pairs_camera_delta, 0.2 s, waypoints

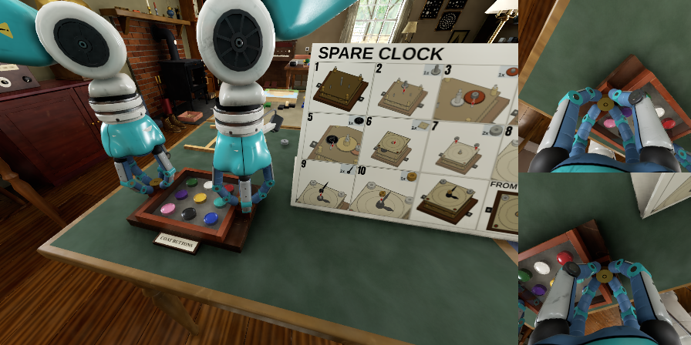R -24 44 297, 0 80 60, 14 59 -79, 20, tips 0 -17 123, 16 0 123, 0 17 124, -17 0 123. L -201 18 333, 0 80 60, 27 -58 77, 21, tips 0 17 124, 15 0 123, 0 -17 123, -18 0 122. Base. Head -10 37. Camera 263, 0 -80 -60

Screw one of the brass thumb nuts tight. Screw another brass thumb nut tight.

R: position x=+0 y=-1 z=+1 rotation rx=+0.0 ry=+35.1 rz=+26.1 grip=-18 thumb thumb_x=+0 thumb_y=+18 thumb_z=-11 index index_x=-28 index_y=+0 index_z=-19 middle middle_x=+0 middle_y=-30 middle_z=-20 ring ring_x=+28 ring_y=+0 ring_z=-17 | L: position x=+2 y=+0 z=-1 rotation rx=-0.4 ry=+35.0 rz=+26.7 grip=-21 thumb thumb_x=+0 thumb_y=-22 thumb_z=-13 index index_x=-24 index_y=+0 index_z=-16 middle middle_x=+0 middle_y=+27 middle_z=-18 ring ring_x=+27 ring_y=+0 ring_z=-17 | base forward=+1 left=+0 turn_left=+0.0
